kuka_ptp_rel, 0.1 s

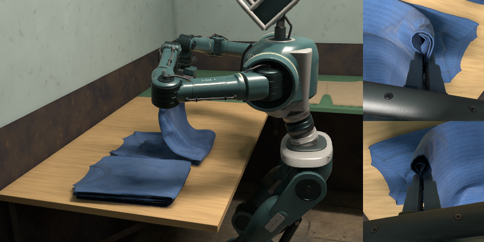R joints 90 32 -77 114 84 -100 -8, 420 -89 999, 18 0 -98, -98 3 -18, 4. L joints 89 28 -77 109 83 -101 -12, 431 73 998, 17 1 -98, 98 -2 17, 6. Torso joints 363. Base. Camera -39 1584 1489, 24 -91 -33, -97 -25 -3

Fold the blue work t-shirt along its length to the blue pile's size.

R: PTP_REL {A1 -0.07, A2 -0.18, A3 -0.02, A4 -0.88, A5 0.14, A6 0.01, A7 -0.64}
R: GRIP(1.6)
L: PTP_REL {A1 -0.11, A2 -0.20, A3 -0.05, A4 -1.01, A5 0.06, A6 0.07, A7 -0.76}
L: GRIP(7.1)
